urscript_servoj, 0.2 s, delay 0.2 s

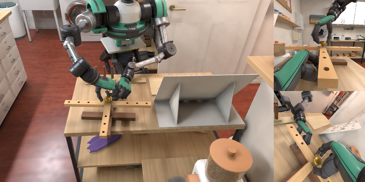R joints 99 44 -89 43 126 -92 -89, 591 -335 127, -1 0 -100, 2 100 0, 41, tips 15 19 124, 24 75 126, 6 75 125, -10 40 66, -22 39 59. L joints 53 0 -77 82 -20 -39 108, 504 -280 36, 26 -73 -63, -89 6 -44, 4, tips 16 -37 124, 24 -57 126, 6 -57 125, -10 -40 66, -22 -39 60. Torso joints 231. Base. Camera 1340 -564 757, -71 36 -61, 43 90 3
servoj([1.7266, 0.7746, -1.5488, 0.7551, 2.2038, -1.6034, -1.5466]) # right
rq_move(147) # right
set_thumb([0.015, 0.019, 0.124]) # right
set_index([0.024, 0.075, 0.126]) # right
set_middle([0.006, 0.075, 0.125]) # right
set_ring([-0.010, 0.040, 0.066]) # right
set_little([-0.022, 0.039, 0.059]) # right
servoj([0.9260, -0.0052, -1.3445, 1.4236, -0.3467, -0.6816, 1.8823]) # left
rq_move(243) # left
set_thumb([0.016, -0.037, 0.124]) # left
set_index([0.024, -0.057, 0.126]) # left
set_middle([0.006, -0.057, 0.125]) # left
set_ring([-0.010, -0.040, 0.066]) # left
set_little([-0.022, -0.039, 0.060]) # left
set_torso([0.231])
set_base([0.000, 0.000, 0.0000])

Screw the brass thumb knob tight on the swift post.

servoj([1.7248, 0.7738, -1.5485, 0.7529, 2.2038, -1.6030, -1.5478]) # right
rq_move(172) # right
set_thumb([0.015, 0.026, 0.125]) # right
set_index([0.023, 0.069, 0.126]) # right
set_middle([0.006, 0.068, 0.126]) # right
set_ring([-0.010, 0.041, 0.065]) # right
set_little([-0.021, 0.039, 0.059]) # right
servoj([0.9228, -0.0069, -1.3481, 1.4133, -0.3482, -0.6798, 1.8828]) # left
rq_move(211) # left
set_thumb([0.008, -0.025, 0.126]) # left
set_middle([0.006, -0.057, 0.126]) # left
set_little([-0.021, -0.039, 0.059]) # left
